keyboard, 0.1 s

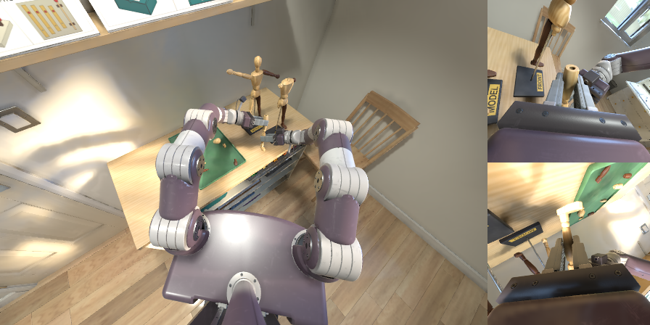R 109 679 566, -83 44 35, -52 -37 -77, 19. L 106 600 605, 95 29 11, 22 -38 -90, 24. Base. Camera 801, 0 86 52, 100 0 0

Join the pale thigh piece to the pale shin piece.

R> r2 w1 x19 L> x24
